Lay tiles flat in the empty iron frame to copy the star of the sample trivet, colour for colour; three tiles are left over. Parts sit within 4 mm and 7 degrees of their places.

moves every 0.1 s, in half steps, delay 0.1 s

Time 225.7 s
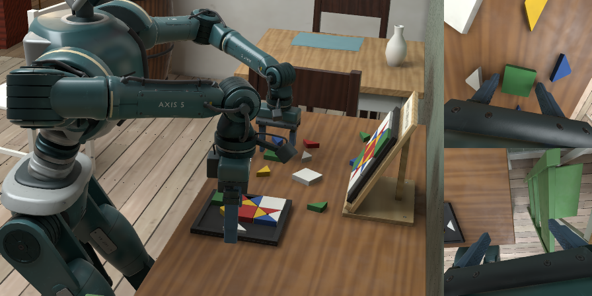C525 R512659505500600499491499400110e438600491 L543709684500600500407500536065e492637736

L500502500
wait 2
L500498500
L500492500
L501476498
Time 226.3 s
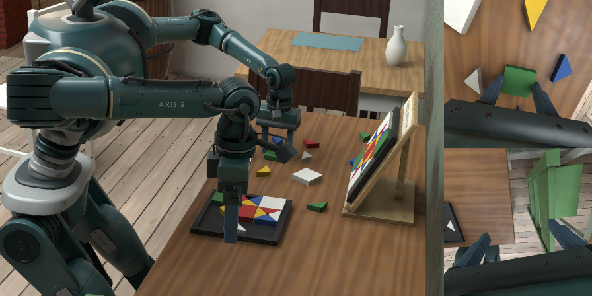C525 R512659505500600499491499400110e438600491 L543710684500600501407500536054e492637736

L499462491
L493454459
L489456426500498500500e534484472
L488470398
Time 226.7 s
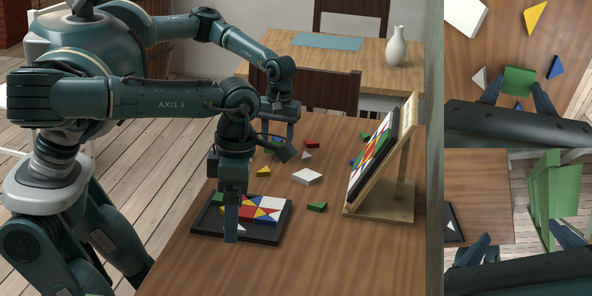C525 R512659505500600499491499400110e438600491 L543703680500600500407500536054e493635736

L485486384499496502500
L482498379499496502500
L482500379498496499500
L482500379498496499500
